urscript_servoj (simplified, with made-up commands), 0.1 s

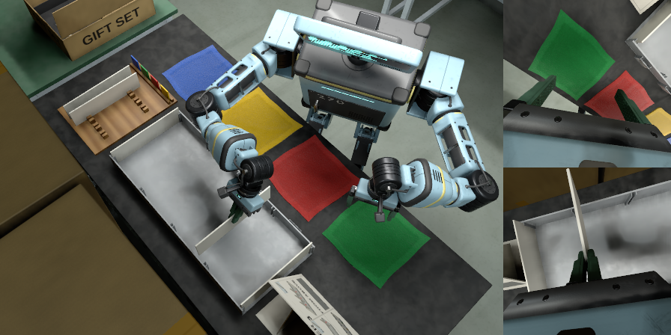R joints 106 31 -71 93 57 -102 81, 614 -197 155, 39 -20 -90, -46 -89 -1, 5. L joints 108 35 -61 106 91 -115 70, 469 171 207, 0 0 -100, 0 -100 0, 110. Torso joints 421. Base. Camera 1140 69 1479, -46 -18 -87, -36 93 0
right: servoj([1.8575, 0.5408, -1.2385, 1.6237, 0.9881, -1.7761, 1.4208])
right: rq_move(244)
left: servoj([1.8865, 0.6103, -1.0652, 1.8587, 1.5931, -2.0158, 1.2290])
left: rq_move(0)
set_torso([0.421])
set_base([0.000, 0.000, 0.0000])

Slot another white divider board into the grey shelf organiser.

right: servoj([1.8467, 0.4922, -1.2500, 1.5769, 0.9622, -1.7572, 1.4254])
right: rq_move(255)
